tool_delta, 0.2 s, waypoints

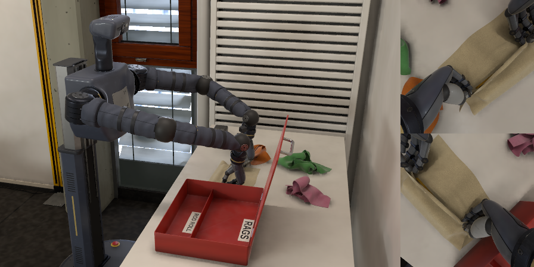R 103 918 1710, -69 70 18, 72 69 3, 0, tips 15 44 122, 21 55 126, 5 53 125, -12 49 122, -28 51 109. L 159 919 1902, -66 74 14, -65 -66 38, 0, tips 14 -43 123, 21 -53 125, 3 -51 124, -12 -48 121, -28 -49 109. Base. Camera 1747, 0 38 93, 100 0 0

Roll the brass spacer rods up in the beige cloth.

R500501500500500500500t503516493i500488496m500496498r500500500l500500500 L500500500t502484493i499512495m501504498r500500500l500500500 B500500500
